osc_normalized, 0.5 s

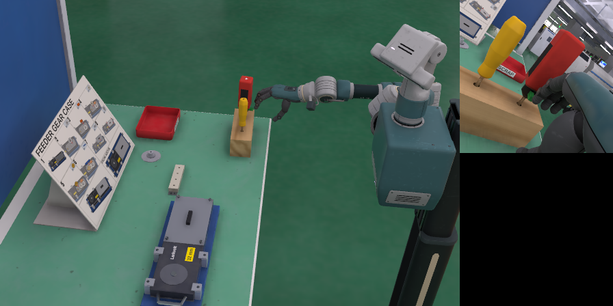R 410 -454 103, 50 -6 -86, 85 -18 50, 62, tips 15 8 125, 21 85 126, 4 85 125, -12 86 122, -28 88 110. Base. Camera 386 1287 1236, 7 -79 -60, -99 -11 3

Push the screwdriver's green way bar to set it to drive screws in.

[0.062, -0.009, -0.047, 0.000, 0.000, 0.000, -0.29, 0.000, 0.000, 0.000, 0.000, 0.000, 0.000, 0.000, 0.000, 0.000, 0.000, 0.000, 0.000, 0.000, 0.000, 0.000, 0.000, 0.000, 0.000]
